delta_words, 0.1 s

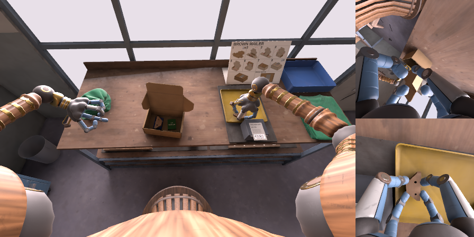R 425 874 560, 0 100 0, 59 0 81, 44, tips 0 -35 178, 30 3 176, 3 30 176, -34 -1 178. L -401 736 437, 76 64 -10, -64 77 9, 15, tips 0 0 178, 34 0 132, 0 -34 132, -34 0 132. Base. Head -2 59. Camera 909, 0 86 52, 100 0 0

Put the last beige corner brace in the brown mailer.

R right 1 near 2 ccw 1 close 15t500512495i490493495m492489495r518501491 L right 0 close 1i500500500m500500500r500500500 B500500500
